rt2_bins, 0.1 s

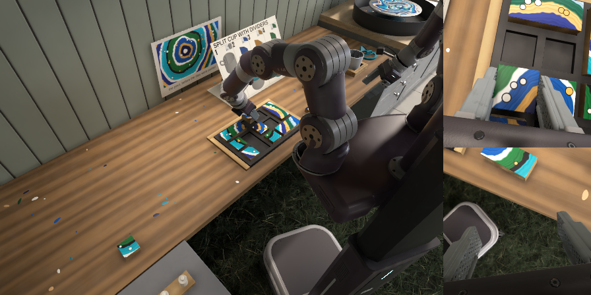R 404 -293 147, 26 43 -87, 84 -54 -1, 94. L 497 188 68, 24 -52 -82, -91 -41 -1, 50. Base. Camera -324 579 844, 64 -20 -74, -31 -95 -1

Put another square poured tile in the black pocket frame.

0 128 128 128 128 128 128 0 128 127 125 128 128 126 147 128 128 128
